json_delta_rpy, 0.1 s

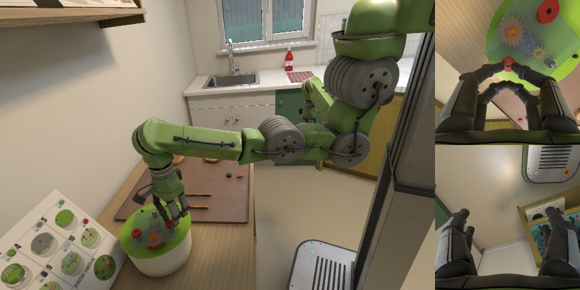R 250 -386 34, 0 0 -100, 0 100 0, 126, tips 18 -74 147, 18 74 147, -18 74 147, -18 -74 147. L 479 479 166, 1 1 -100, 97 -25 1, 10, tips 20 13 145, 18 -13 145, -18 -6 145, -18 3 145. Base. Camera 101 812 647, 45 -74 -49, -88 -46 -12

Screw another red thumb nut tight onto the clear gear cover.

{"left": {"position": {"x": -1.0, "y": 0.5, "z": 0.0}, "rotation": {"roll": 0.0, "pitch": 0.0, "yaw": -3.0}, "grip": 0.00}}
